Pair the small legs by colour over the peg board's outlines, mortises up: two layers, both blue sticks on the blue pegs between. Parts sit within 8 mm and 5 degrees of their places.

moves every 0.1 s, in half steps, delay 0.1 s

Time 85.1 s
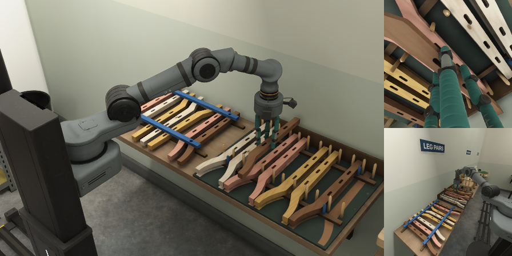C535 R556759587500600500426500568044e500671574

B500494500
B500484500
B500472500
B500461500
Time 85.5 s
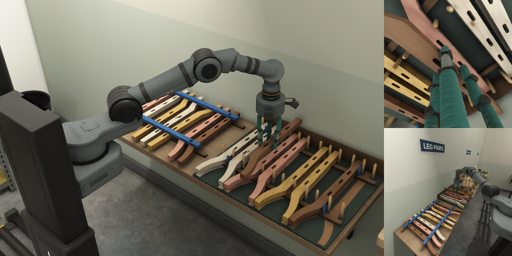C535 R560759583501600500426501567044e505671570

B500452500
B500445500
B500440500
B500436500
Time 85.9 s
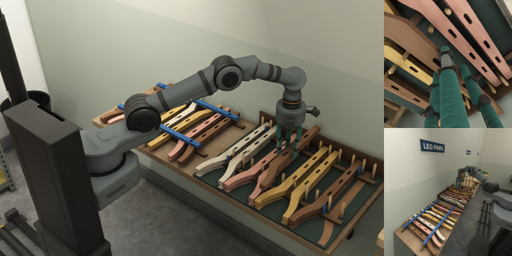C535 R577759567500600500426500567044e522671554

B500435500
B500435500
B500438500
B500443500
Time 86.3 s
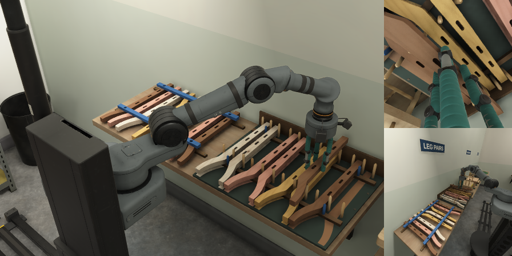C535 R598759548500600500426500567044e543671534

B500450500
B500458500
B500468500
B500479500
